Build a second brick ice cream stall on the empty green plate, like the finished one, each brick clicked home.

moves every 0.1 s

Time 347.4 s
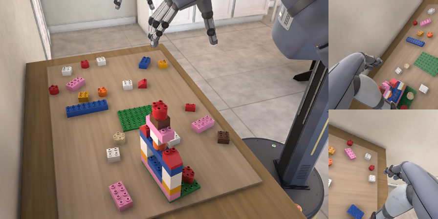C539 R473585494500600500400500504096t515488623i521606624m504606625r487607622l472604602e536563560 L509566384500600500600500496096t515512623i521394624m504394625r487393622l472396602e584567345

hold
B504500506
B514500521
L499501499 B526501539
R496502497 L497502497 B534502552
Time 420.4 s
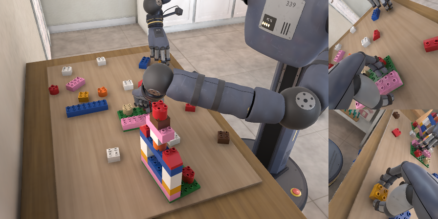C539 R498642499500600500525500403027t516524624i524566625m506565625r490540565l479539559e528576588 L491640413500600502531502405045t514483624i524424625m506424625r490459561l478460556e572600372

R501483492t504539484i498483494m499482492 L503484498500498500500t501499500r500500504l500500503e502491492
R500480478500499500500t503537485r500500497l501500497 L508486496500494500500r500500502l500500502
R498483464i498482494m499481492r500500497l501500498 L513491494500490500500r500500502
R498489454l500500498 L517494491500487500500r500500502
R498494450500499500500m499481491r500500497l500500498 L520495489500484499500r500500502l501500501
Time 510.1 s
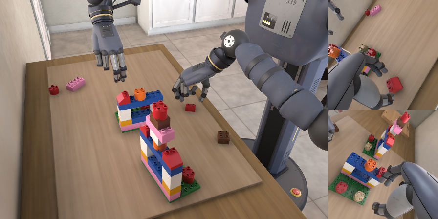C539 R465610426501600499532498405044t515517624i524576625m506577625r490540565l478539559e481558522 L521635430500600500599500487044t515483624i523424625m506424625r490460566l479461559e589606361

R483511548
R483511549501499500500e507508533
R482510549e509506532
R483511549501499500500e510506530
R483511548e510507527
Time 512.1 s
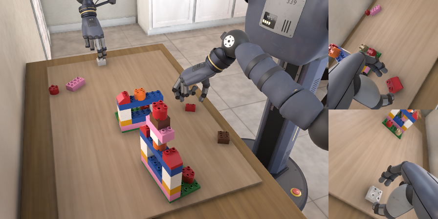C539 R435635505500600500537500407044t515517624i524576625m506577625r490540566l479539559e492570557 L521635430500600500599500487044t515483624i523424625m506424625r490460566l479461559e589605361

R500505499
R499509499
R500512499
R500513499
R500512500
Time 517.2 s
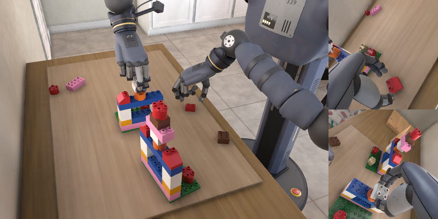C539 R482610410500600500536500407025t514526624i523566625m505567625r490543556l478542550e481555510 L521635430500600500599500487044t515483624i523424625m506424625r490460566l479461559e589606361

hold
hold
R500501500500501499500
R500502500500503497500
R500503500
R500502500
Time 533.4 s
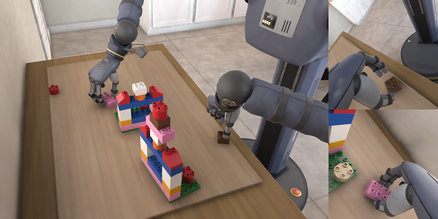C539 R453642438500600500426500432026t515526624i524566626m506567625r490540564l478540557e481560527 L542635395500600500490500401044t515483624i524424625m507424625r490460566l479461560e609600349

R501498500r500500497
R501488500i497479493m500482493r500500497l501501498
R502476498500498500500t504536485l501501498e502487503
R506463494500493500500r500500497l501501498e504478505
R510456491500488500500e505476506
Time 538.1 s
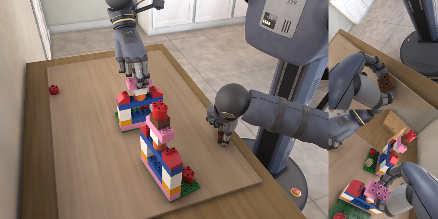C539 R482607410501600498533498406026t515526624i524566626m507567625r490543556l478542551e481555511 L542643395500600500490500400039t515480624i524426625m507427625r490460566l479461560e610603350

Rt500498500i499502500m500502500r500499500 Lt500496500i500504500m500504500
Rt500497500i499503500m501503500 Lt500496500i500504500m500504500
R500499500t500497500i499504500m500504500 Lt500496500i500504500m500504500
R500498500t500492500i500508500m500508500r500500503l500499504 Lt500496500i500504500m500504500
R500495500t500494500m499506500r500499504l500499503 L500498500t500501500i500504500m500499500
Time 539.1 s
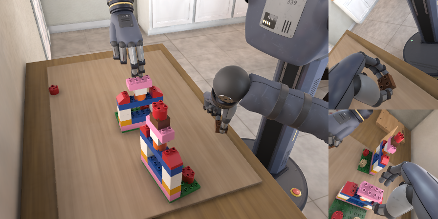C539 R480598411501600498526498403045t515517624i524576626m506576625r490541564l478540557e482549514 L538631393500600500492500400026t515473624i524432625m506432625r490460563l479461557e605598350

R477500513501518500500l501500501 L462461493500492500500r500500497l501499498
R476508513501518500500l500500501 L457465495500491500500r500500497l500500498
R477511512500518500500l500500501 L455468498500491500500e463476512
R477513513500519500500i500500499 L453472503500490500500t504464485r500499497l500500498e463476515
R477513514500519500500 L452474509499490500500e463476519
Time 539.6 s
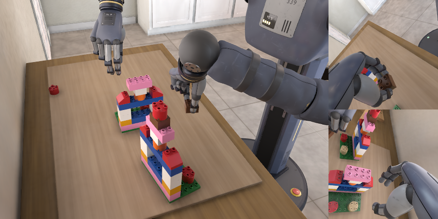C539 R466601418501600499489499401044t515517624i524576626m506576625r490541566l479539560e483547521 L514610391500600501509501400025t515473624i524433625m505433625r491460559l479460554e585586355

R476513514501519500500e502496507 L454476515499489500500
R476513513501519500500e502494505 L455476521499489501500m500518493r499499499l500499498
R477513513500519500500e502495504 L457477526500490501500
R477513513500519500500 L460480530500490501500
R476512513500519501500 L466488531499491501500t503464485r500499499l500499499
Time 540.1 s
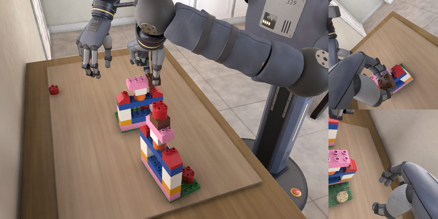C539 R453608425501600499455500411044t515517624i524576625m506576625r490541566l479539560e483545524 L490597402501600501528501404025t515473624i524433625m505433625r490459557l478459551e567574369

R476513513501519501500 L474497527499493501500
R477513513501519500500 L485507517500495501500
R477513512500519500500 L494512507
R477513512500518500500 L499510501
R477513513501518500500e497509497 L499505500
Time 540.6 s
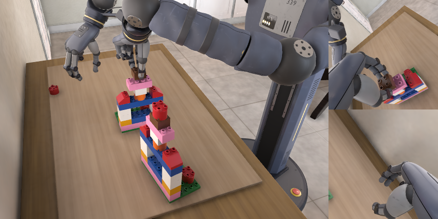C539 R440615432501600499427500431044t515517624i524576625m506576625r490541566l479539560e483546524 L482600410500600500535500406025t515473624i524433625m505433625r490458556l478458551e562574375

R477513513501519501500e497510496
R477513514500519501500e497508494
R477513513500519500500e498504492
R477513512500519500500
R477513512501519500500
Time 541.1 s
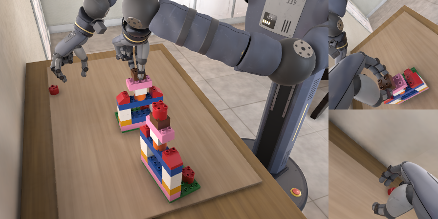C539 R427622439501600499408500461044t515517624i524576625m506576625r490541566l479539560e482550520 L482600410500600500535500406025t515473624i524433625m505433625r490458556l478458551e562574375

R476513513501519500500
R476512513500519501500e497514490
R477513513500519501500e497517490
R477513513501518500500
R477513513501518500500
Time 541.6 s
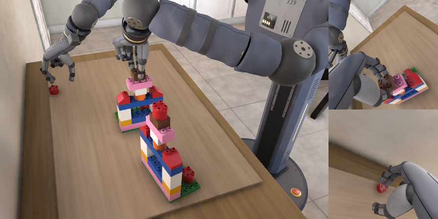C539 R414629446501600500400501496044t515517624i524576625m506576625r490541566l479539560e480557513 L482600410500600500535500406025t515473624i524433625m505433625r490458556l478458551e562574375

R478512512500518501500
R480511511500516501500
R484509509500513500500
R489506507500509500500
R494502503500505501500
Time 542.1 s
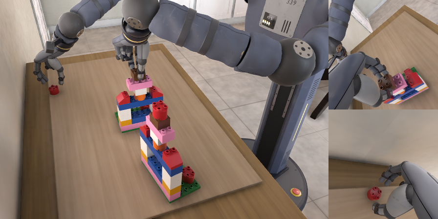C539 R404635452501600500402501522044t515517624i524576625m506576625r490541566l479539560e480563505 L482600410500600500535500406025t515473624i524433625m505433625r490458556l478458551e562574375

hold
R500500500
hold
hold
L501501500501501500500
L502502500
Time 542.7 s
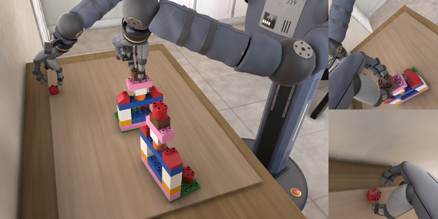C539 R404635452500600500403500524044t515517624i524576625m506576625r490541566l479539560e480564504 L482600410500600501535501406025t515473624i524433625m505433625r490458556l478458551e562574375

L501502500501501500500
L500502500
L500502500
L500503500
L501505500
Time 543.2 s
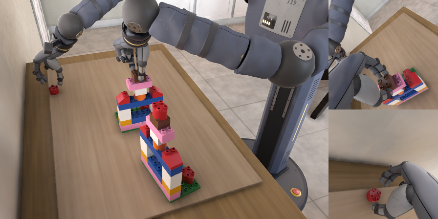C539 R404635452500600500403500524044t515517624i524576625m506576625r490541566l479539560e480564504 L482602410500600502534502406025t515473624i524433625m505433625r490458556l478458551e562575375

L501507500
R500505500 L500511500
R500510500 L500515500
R499513500 L500514500
R499514499
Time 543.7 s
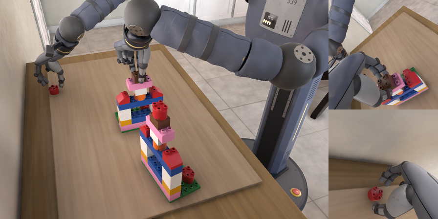C539 R404638452500600500403500524044t515517624i524576625m506576625r490541566l479539560e480565504 L482603410499600502534502406025t514473624i523433625m505433625r490458556l478458551e562576375

R499514499 L500509499
R499512500 L500506499
R499507500 L500505499
hold
hold
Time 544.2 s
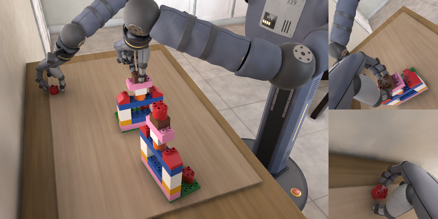C539 R404642452500600500403500524044t515517624i524576625m506576625r490541566l479539560e480568503 L482603410499600502534502406025t515473624i523433625m505433625r490458556l478458551e562576375

hold
hold
hold
R499501499
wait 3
Rt500505500i500496500m500495500 L500503500t502481494i499509498m500509497
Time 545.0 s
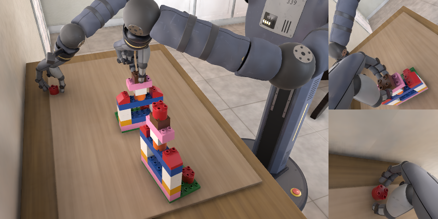C539 R404642452500600500403500524044t515517624i524576625m506576625r490541566l479539560e480568503 L482603410499600502534502406025t515473624i523433625m505433625r490458556l478458551e562576375

L500500500500500500500t501500500i500501500m500501500
Rt500505500i500496500m500495500 L500499500t500501500i500499500m500499500
Rt500505500i500496501m500495500 Lt500502500i500497500m500497500
Rm500495500 Lt500502500i500496500m500496500
Rt500504500i500495500m500495500 L500499500t500508500i500492500m500492500r500501502l500501501
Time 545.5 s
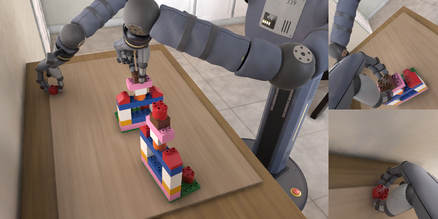C539 R404643452500600500403500524030t515524625i524570626m506568625r490541566l479539560e480568503 L482603410499600502534502406032t515477624i523430625m505430625r490458556l478458551e562576375

Rt500505500i500493500m500495500 L500498500r500503503l501502505
R501499500t500500499i500493500m500499500e500495499 L500495500t500505500i500497500m501496500r500501506l500501504
R503490499500498500500t500502499i500499499m500498499 L501488500t500501500r500501504l501502504
R506481497500496500500t502517496i499494498m500492497r500500499l500500499 L504480499500498500500r500500503l500501504
R511479494500491500500t503531490i498488495m499487494r500500497l501500497 L511477497500494500500r500500502l501501504
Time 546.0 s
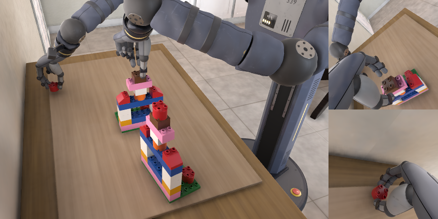C539 R406637451500600500402500519025t515526624i524566625m506565625r490541565l479539559e480564504 L483596410499600502536502407044t515483624i523424625m506424625r490460562l478461557e562573375

R517481491500486500500t503529491 L517480494500489500500r500500502e516496477
R522483488500483500500t503528490i498486495m500487494r500500497l501501497 L523490491500485500500i500499500r500500502e525501469
R523484487500482500500i497485495r499500497l501500497 L528500490500483499500r500500502l500500501e529510469
R523483487500482500500t503530489i497484495m500486495l500500498 L529508490500483499500r500500502e532515471
R523484488500482500500t503533487i497483495m499484494r500500497l500500498 L529512491500483500500e533513473
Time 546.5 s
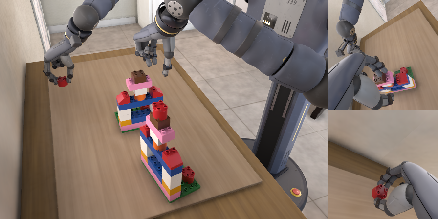C539 R417628444499600500401499487023t515527624i524566625m506565625r490540561l479539555e480557515 L497595405499600501561501421045t515483624i524423625m506424625r490460565l479461559e576576360

R523484488500481500500t504537484i497481494m499483493l500500498 L528513491500482500500
R523484488500481499500i497480493r500501497l500501498 L529514491500482499500
R523485487500482499500l500501498e503491511 L529514490500482499500
R523485487500482500500e503491510 L528514490500482499500
R523485488500482500500r500501498l500501499e502494509 L528514490500482499500
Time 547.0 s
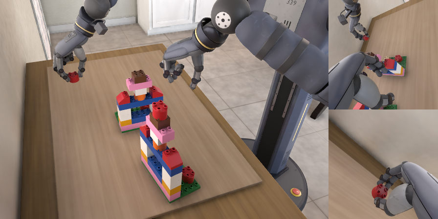C539 R429621438499600500410500457022t515528624i525566625m505565625r490541557l479541552e482552521 L511601401499600501582501443045t515483624i523423625m506424625r490460566l479461560e594581349

R522484488499482499500e502494508 L528514491500482500500
R522484488499482499500 L529514491500483500500
R523484487500481500500m501483492r499502499l500501499 L529515490500483499500
R523485487500481500500 L528516490500482499500
R523485487500482500500 L528519490499482500500
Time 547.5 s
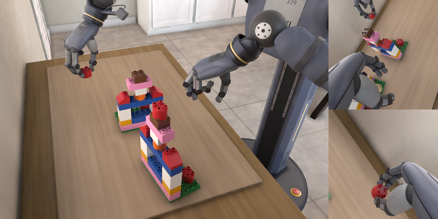C539 R442612431500600500432500427022t515528624i525566626m505564625r490543556l478542551e482550525 L528610395499600501597501476045t515483624i523423625m506424625r490460566l479461560e612584343

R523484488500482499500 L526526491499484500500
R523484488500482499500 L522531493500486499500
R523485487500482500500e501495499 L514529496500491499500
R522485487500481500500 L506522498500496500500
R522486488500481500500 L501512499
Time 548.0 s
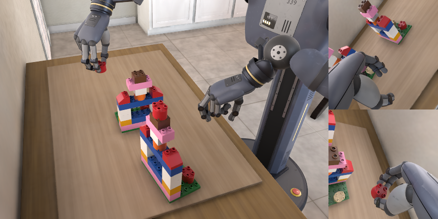C539 R455603424500600500461500408022t515528624i525567626m506564625r489543556l478542551e483548525 L536624393500600500600500494045t515483624i523423625m506424625r490460566l479461560e624590343

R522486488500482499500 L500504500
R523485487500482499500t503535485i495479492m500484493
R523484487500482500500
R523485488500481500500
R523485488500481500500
